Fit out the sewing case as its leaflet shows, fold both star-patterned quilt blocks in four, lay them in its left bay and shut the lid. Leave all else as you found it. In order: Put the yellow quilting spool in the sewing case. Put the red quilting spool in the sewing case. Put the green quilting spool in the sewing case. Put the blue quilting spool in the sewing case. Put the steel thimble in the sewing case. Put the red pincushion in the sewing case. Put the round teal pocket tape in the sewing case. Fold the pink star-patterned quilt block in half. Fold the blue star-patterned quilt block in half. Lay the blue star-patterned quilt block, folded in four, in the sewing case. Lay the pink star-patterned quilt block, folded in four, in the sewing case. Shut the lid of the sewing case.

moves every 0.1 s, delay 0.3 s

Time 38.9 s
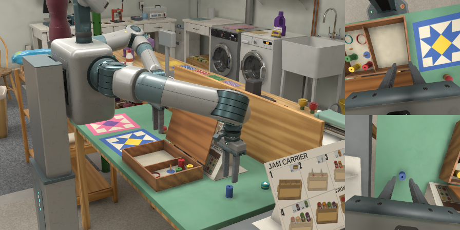C520 R558709637500600500449500586047e544606561 L483696736500600500450500587043e448592804

R499508500 L499500500
R499516499
R499525499
R499529499
R499529499
R499525500500501500500
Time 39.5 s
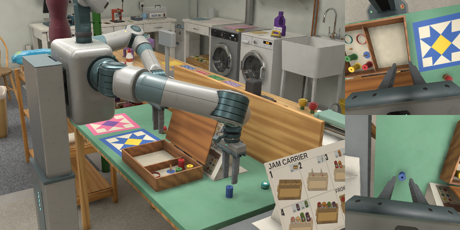C520 R558711637500600500449500586047e544607562 L483696736500600500450500586043e448592804

R499516500
hold
hold
hold
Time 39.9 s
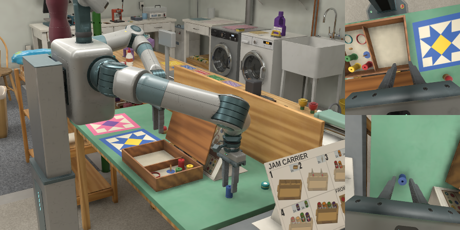C520 R558721637500600500450500586047e545612564 L483695736500600500450500586043e448592804

R499500500500500499477 L499501500500500500493
hold
hold
hold
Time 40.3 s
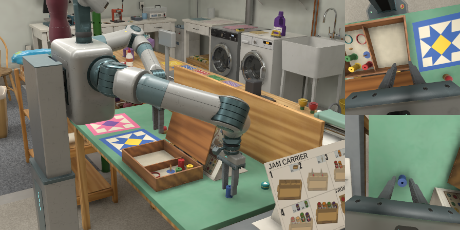C520 R558723637500600500450500587047e545613565 L483695736500600500450500586043e448592804

R499498500 L498501502
R499487500500500500495 L497503512
R499473500 L496505525
R499454500 L494508542
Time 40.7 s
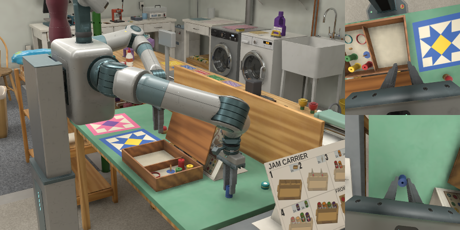C520 R558723637500600500450500587029e545613565 L483696736500600500450500586036e448592804

R496443500e497473489 L493510555
R488442508e500472495 L492512562
R477451517 L493512564
R464470529 L496513565e459499516
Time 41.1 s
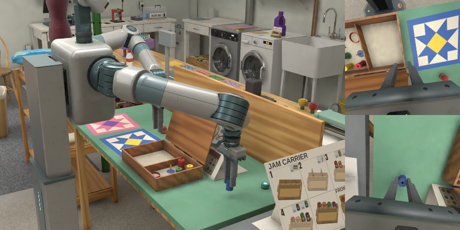C520 R558709637501600500450500587029e543607561 L481698748500600500450500586036e437593810

R454486537 L501512565e463506513
R448498542 L507512564
R446500544500499501500 L514512562e479515507
R445501544 L522513559e494513503
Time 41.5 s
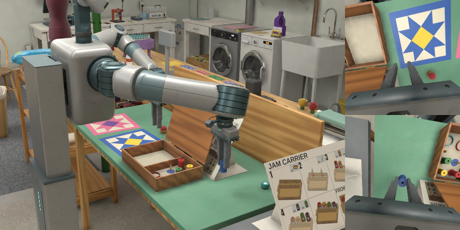C520 R550696644501600500450500587029e544602562 L480702768500600500450500587036e425593815

R445501544 L529513556e508510498
R446501544 L536512552
R446501543e511511567 L542511548
R446501543e507510571 L546511545
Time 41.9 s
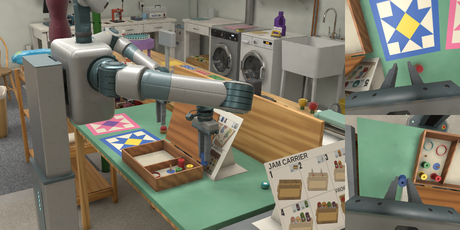C520 R531695660500600499449501586029e551604579 L486706790500600499450500586036e416597818

R446503543501500500500e502512574 L548511543
R450513541 L549511541
R455524536 L549510539
R469532524 L542509533
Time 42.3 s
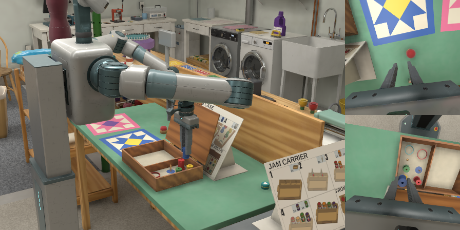C520 R512696675500600499449501586029e556608603 L501710808499600499450500586036e425601815

R483534512 L533507525
R494525504 L519504514501500499500
hold
L502500500
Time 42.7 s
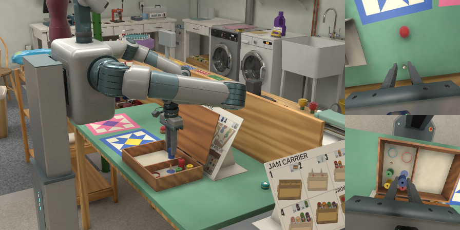C520 R498704687500600500449501586029e554617625 L517713822500600499450501586036e439609808

R499501499
hold
hold
hold
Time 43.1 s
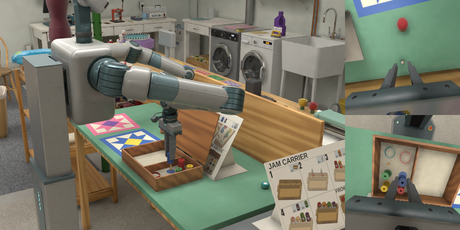C520 R497708688500600500449500586029e552622627 L520714825500600500450500586036e444612805

L500500498
L500500497
hold
hold
hold
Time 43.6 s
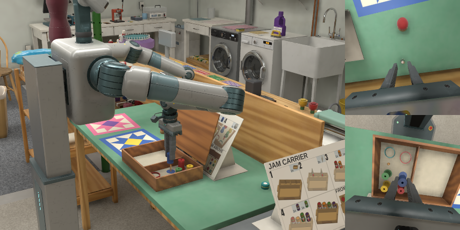C520 R497708688500600500449500586029e552622627 L520714824500600500450500586036e444612805

R500507501
R501515503
R501522503
R500524501
R500524500
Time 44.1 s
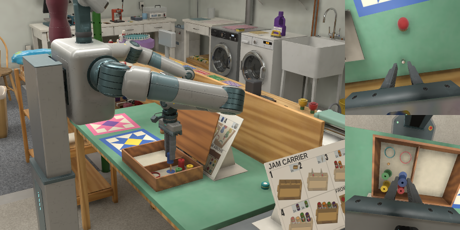C520 R498709688500600500449500586029e552622627 L521714824500600500450500586036e444612805

R499522499
R500514499
R499507499
hold
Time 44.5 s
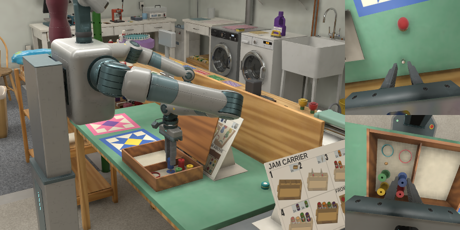C520 R498717689500600500449500586029e551627627 L521714824500600500450500586036e444612805

hold
hold
R500501500500500500511
hold
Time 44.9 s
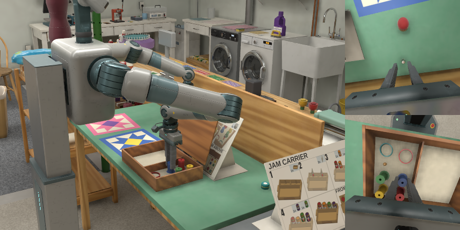C520 R498720689500600500449500586029e550629627 L521714824500600500450500586036e444612805

hold
R499500499
R499493499 L499499499
R500481499 L498499500
R507469495e508473494 L498498500
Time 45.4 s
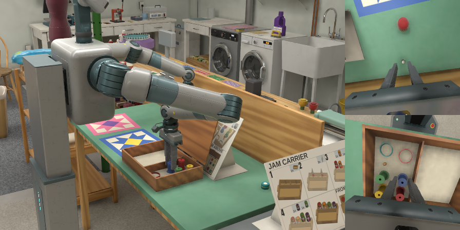C520 R498720689500600500449500586040e550629627 L521714824500600500450500586036e444612805

R520462487 L498499500
R535465477
R546474469
R552483464
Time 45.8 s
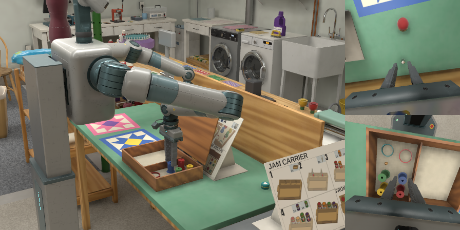C520 R499715688500600500449500586040e551625626 L520714824500600500450500586036e444612805

R555487462
R556488461
R556487462e495475443
R556487462 Le507498497
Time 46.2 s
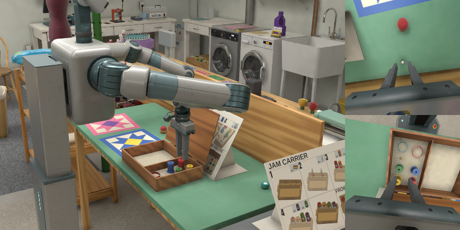C520 R513704679500600500449500586040e555614609 L520714824500600500450500586036e444612805

R556487462
R551489465
R543491470
R529494479
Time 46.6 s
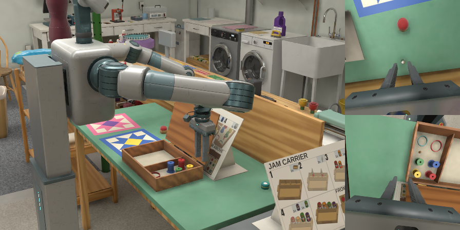C520 R533700666500600501449499586040e553605587 L520714824500600500450500586036e444612805

R515497489
hold
hold
hold
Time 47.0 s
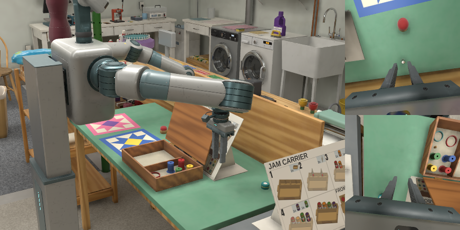C520 R550696655500600501449499586040e550601574 L520713824500600500450500586036e445611805

hold
hold
hold
L498500500
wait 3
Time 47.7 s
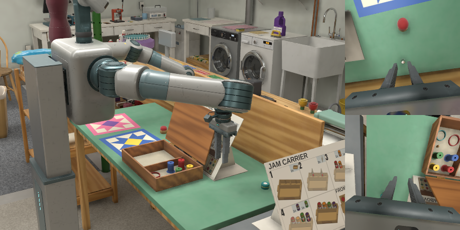C520 R551696654500600500449500586040e549601573 L520713824500600500450500586036e445611805

L499508500
L499517500
L499526500
L500530500
L500529500500499500500
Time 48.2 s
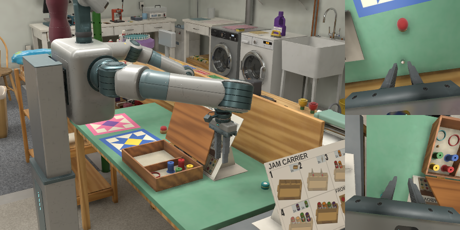C520 R551696654500600500449500586040e549601573 L520714824500600500450500586036e445611805

L500525500
L499515500
L499507500
hold
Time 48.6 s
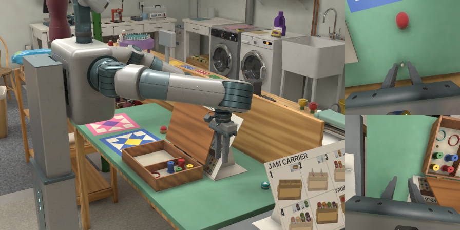C520 R551696654500600500449500586040e549601573 L520724825500600500450500586036e447618802

hold
hold
L499500499500500500477
hold
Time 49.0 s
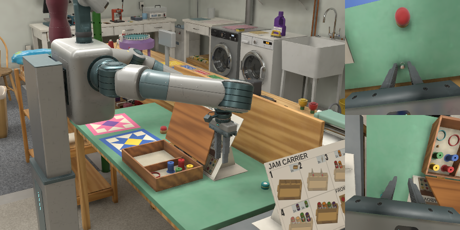C520 R551696654500600500449500586040e549601573 L520727825500600500449500586036e448621800

hold
hold
L499494499
L499482499500500500495
L499465499
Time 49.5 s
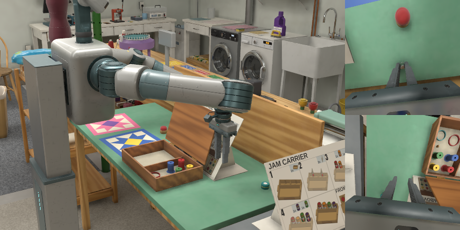C520 R551696654500600500449500586040e549601573 L521727825500600500449500586017e448621800

L499449499e492465512
L493444493e486460516
L484451481e479460518
L473467468e471467519
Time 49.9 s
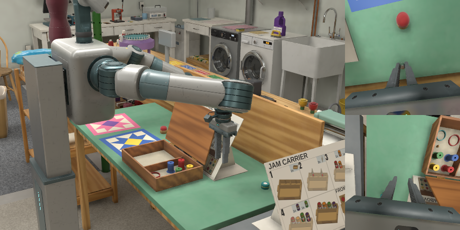C520 R551696654500600500449500586040e549601573 L521720825500600500449500586017e447618802

Re501500502 L465483457e469475517
L459494451e469481516
L457500447
L456501446
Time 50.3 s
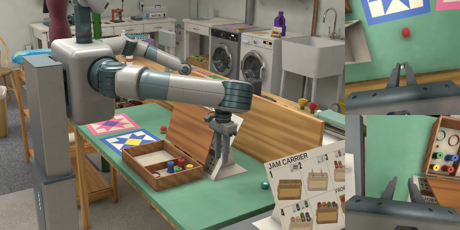C520 R551696654500600500449500586040e549601573 L515704818500600501449500586017e438603809

L456502446
L457501447e483494506
L457502446e488494504
L458502446500501501500e491498503
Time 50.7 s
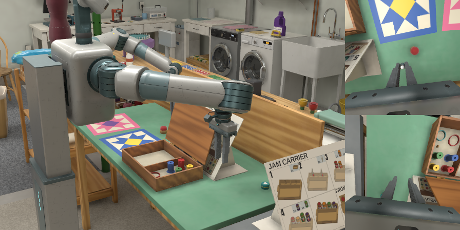C520 R551696654500600500449500586040e549602573 L500703799500600500449500586017e427597815

R500501499 L461502444e497502501
L465501442e504503499
L471500439e514503496
L479501436e527506491
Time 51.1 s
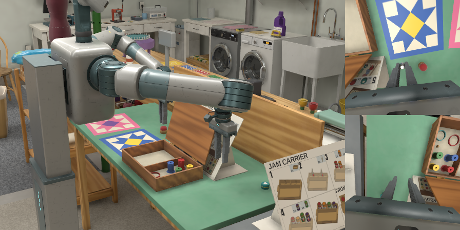C520 R551696654500600500449500586040e549601573 L486703781500600501450500586017e421595817

L486501434e539508486
L495501433e547511480
L502501433e553511475
L509501434e556512470
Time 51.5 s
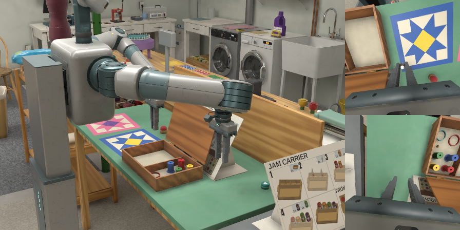C520 R551696654500600500449500586040e549601573 L476703759500600501450499586017e425597815

L513502434e558513464
L516501435e557513459
L517501435e555513455
L518501435e552512452
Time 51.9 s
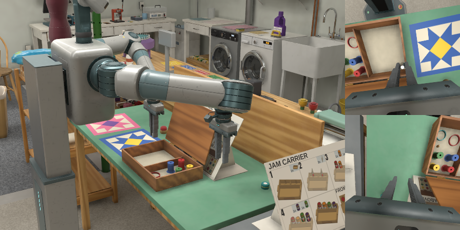C520 R551696654500600500449500586040e549601573 L478703736499600501450499586017e443601807

L517501435e549511448
L518501435e545510447
L517501435e541508446
L517501435
